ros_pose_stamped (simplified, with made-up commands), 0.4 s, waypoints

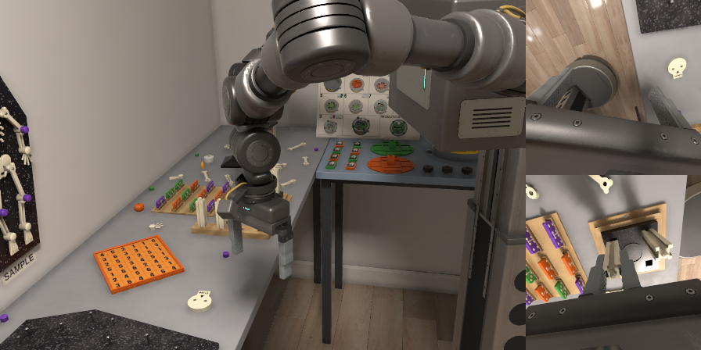R 470 -406 102, 0 0 -100, -96 29 0, 19. L 472 262 189, 0 0 -100, 67 -74 0, 110. Base. Camera 477 1040 655, -2 -93 -37, -100 4 -5
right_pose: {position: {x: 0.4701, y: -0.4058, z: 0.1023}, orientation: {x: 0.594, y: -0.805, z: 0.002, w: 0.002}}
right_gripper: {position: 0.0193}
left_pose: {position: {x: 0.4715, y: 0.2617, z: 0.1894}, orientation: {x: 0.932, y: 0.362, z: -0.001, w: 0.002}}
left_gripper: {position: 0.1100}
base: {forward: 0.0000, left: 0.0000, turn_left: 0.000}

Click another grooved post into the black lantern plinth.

right_pose: {position: {x: 0.4691, y: -0.4054, z: 0.0893}, orientation: {x: 0.590, y: -0.807, z: -0.002, w: -0.004}}
right_gripper: {position: 0.0003}
left_pose: {position: {x: 0.4715, y: 0.2613, z: 0.1893}, orientation: {x: 0.932, y: 0.362, z: -0.001, w: 0.002}}
base: {forward: -0.0001, left: 0.0000, turn_left: 0.000}
